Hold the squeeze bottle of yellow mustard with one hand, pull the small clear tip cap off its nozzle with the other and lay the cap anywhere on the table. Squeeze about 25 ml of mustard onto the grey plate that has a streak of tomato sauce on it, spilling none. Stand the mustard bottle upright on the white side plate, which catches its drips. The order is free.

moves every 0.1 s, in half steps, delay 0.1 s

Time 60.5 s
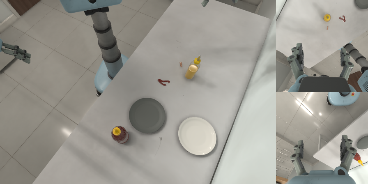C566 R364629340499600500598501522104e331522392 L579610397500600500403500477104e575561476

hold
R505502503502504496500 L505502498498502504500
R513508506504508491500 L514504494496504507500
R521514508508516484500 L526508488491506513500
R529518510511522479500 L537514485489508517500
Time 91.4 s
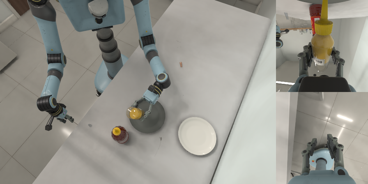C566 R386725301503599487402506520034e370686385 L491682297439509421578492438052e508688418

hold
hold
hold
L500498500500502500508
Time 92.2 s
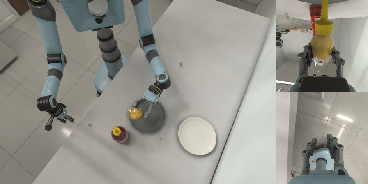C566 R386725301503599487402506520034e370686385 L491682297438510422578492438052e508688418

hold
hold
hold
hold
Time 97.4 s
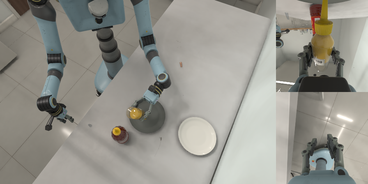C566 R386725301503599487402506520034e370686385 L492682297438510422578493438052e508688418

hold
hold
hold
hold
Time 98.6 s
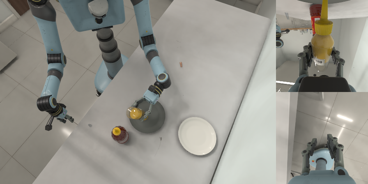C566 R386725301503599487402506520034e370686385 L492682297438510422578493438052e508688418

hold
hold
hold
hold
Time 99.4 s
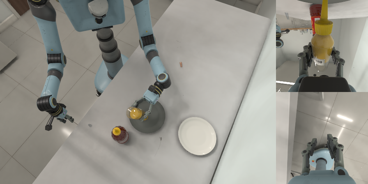C566 R386725301503599487402506520034e370686385 L492682297438510422578493438052e508688418

L500498500498500499508
hold
hold
hold
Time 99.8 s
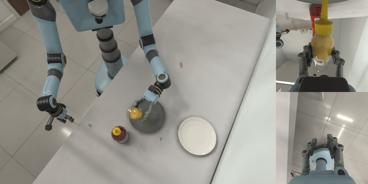C566 R386725301503599487402506520034e370686385 L492682297438509422578492438052e508688418

hold
hold
L499498502499500502490
hold
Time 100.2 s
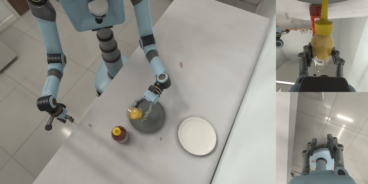C566 R386725301503599487402506520034e370686385 L492682297438509422578492438052e508688418

hold
hold
hold
hold
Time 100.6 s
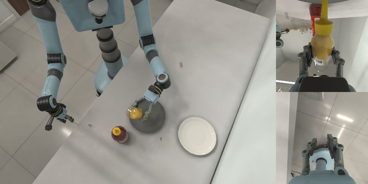C566 R386725301503599487402506520034e370686385 L491682297438509422578492438052e508688418

hold
hold
hold
hold
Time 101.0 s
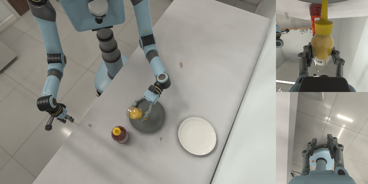C566 R386725301503599487402506520034e370686385 L491682297438509422578492438052e508688418

hold
hold
hold
hold
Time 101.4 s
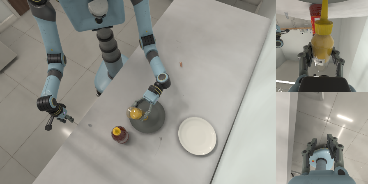C566 R386725301503599487402506520034e370686385 L491682297438509422578492438052e508688418

hold
hold
hold
hold
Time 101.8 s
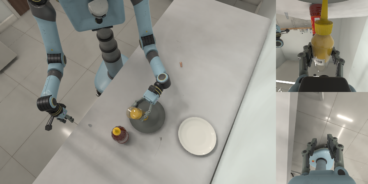C566 R386725301503599487402506520034e370686385 L491682297438509422578492438052e508688418

hold
hold
hold
hold
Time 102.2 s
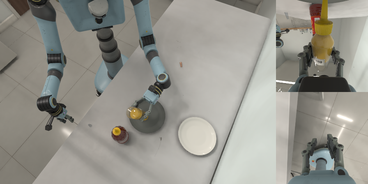C566 R386725301503599487402506520034e370686385 L491682297438509422578492438052e508688418

L499498502500500500508
hold
hold
hold
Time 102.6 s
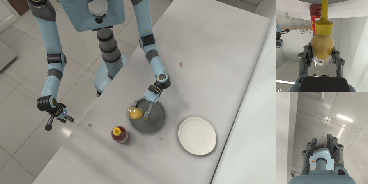C566 R386725301503599487402506520034e370686385 L491682297438509422578492438052e508688418

hold
hold
L500498500500500500490
hold
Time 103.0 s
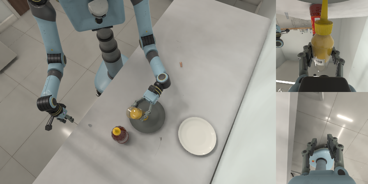C566 R386725301503599487402506520034e370686385 L491682297438509422578492438052e508688418

hold
hold
hold
hold
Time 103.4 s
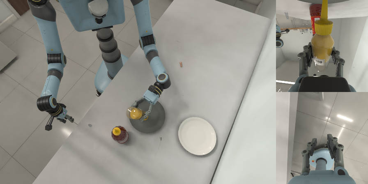C566 R386725301503599487402506520034e370686385 L491682297438509422578493438052e508688418

hold
hold
hold
hold
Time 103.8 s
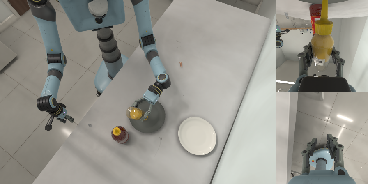C566 R386725301503599487402506520034e370686385 L491682297438509422578493438052e508688418

hold
hold
hold
hold
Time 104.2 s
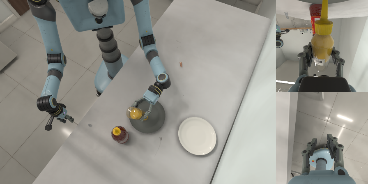C566 R386725301503599487402506520034e370686385 L491682297438509422578493438052e508688418

hold
hold
hold
hold
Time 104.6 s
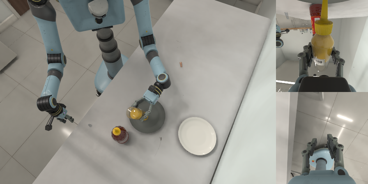C566 R386725301503599487402506520034e370686385 L491682297438509422578493438052e508688418

hold
hold
hold
hold
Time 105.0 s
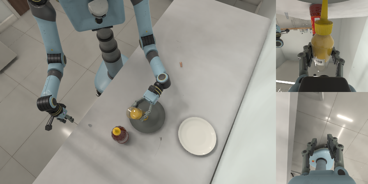C566 R386725301503599487402506520034e370686385 L491682297438509422578493438052e508688418

L499496502500500500508
hold
hold
hold
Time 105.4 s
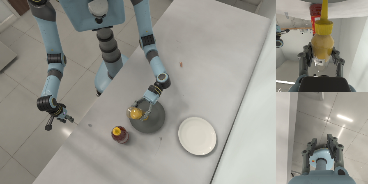C566 R386725301503599487402506520034e370686385 L491682297438509422578493438052e508688418

hold
L502498501
hold
hold
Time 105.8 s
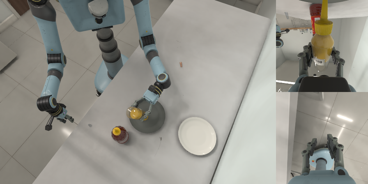C566 R386725301503599487402506520034e370686385 L492682297438509422578493438052e508688418

hold
L499498502500500500490
hold
hold
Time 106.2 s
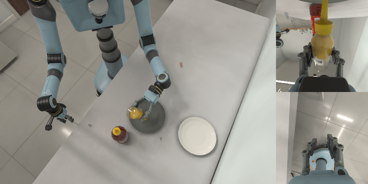C566 R386725301503599487402506520034e370686385 L492682297438509422578493438052e508688418

hold
hold
hold
hold
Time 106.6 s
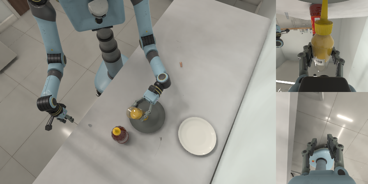C566 R386725301503599487402506520034e370686385 L492682297438509422578493438052e508688418

hold
hold
hold
hold
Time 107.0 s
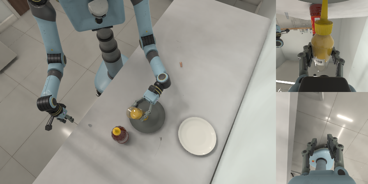C566 R386725301503599487402506520034e370686385 L492682297438509422578493438052e508688418

hold
hold
hold
hold
